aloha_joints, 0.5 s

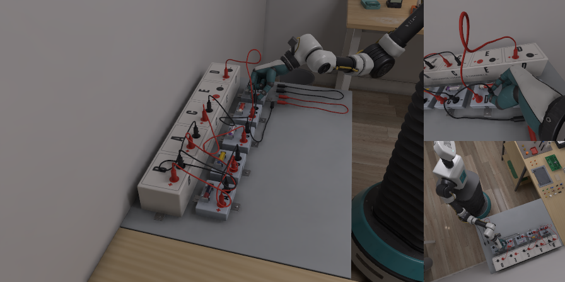R joints 24 19 91 0 -59 83, 630 -386 893, 64 33 -69, 43 -90 -3, 2, tips 15 35 123, 16 58 124, 7 45 63, -10 43 56, -22 42 51. Torso joints 314. Base. Camera 1333 447 1576, -42 -66 -63, -84 55 -2
[0.418, 0.336, 1.581, 0.001, -1.029, 1.450, 0.02, 0.015, 0.035, 0.123, 0.016, 0.058, 0.124, 0.007, 0.045, 0.063, -0.010, 0.043, 0.056, -0.022, 0.042, 0.051, 0.314, 0.000, 0.000, 0.000]

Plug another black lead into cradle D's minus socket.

[0.367, 0.328, 1.563, -0.044, -0.902, 1.494, 0.00, 0.015, 0.041, 0.122, 0.017, 0.052, 0.123, 0.007, 0.045, 0.063, -0.011, 0.043, 0.056, -0.022, 0.042, 0.052, 0.314, 0.000, 0.000, 0.000]
